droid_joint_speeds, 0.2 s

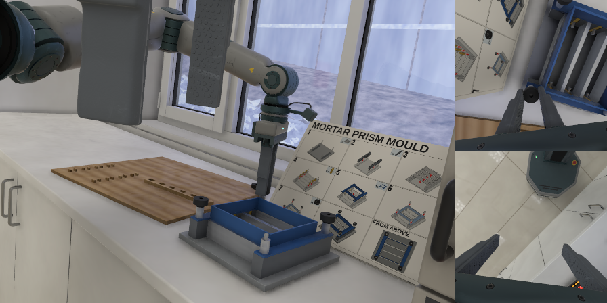R joints 116 38 -85 111 -63 101 -103, 496 -164 347, 0 0 -100, 0 100 0, 128. L joints -37 106 24 104 -81 73 13, 491 562 100, 0 0 -100, -15 -99 0, 29. Torso joints 741. Base. Camera 575 -384 361, -19 96 -19, 97 21 13

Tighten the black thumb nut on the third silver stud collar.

[0.00, 0.00, 0.00, 0.00, 0.00, 0.00, 0.00, 0.00, -0.05, -0.10, 0.14, 0.04, -0.10, 0.07, -2.09, 1.00, 0.001, 0.000, 0.000, 0.00]
